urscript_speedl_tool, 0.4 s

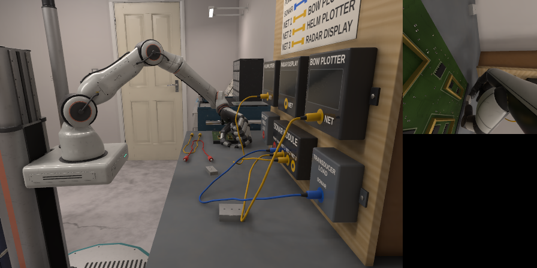R 134 319 1075, -29 65 -70, 92 0 -39, 8, tips 24 45 154, 25 87 157, 9 62 105, -14 57 93, -30 55 84. Base. Camera 1175, 0 23 97, 100 1 0

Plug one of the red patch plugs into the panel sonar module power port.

speedl(in_tool([-0.002, 0.015, -0.013, -0.27, 0.00, -0.22]), a=5)
rq_move(250)
set_thumb([0.001, 0.005, -0.004])
set_index([0.000, -0.005, -0.006])
set_middle([0.000, 0.000, -0.006])
set_ring([0.000, 0.000, -0.005])
set_little([0.000, 0.000, 0.000])
set_base([0.000, 0.000, 0.000])
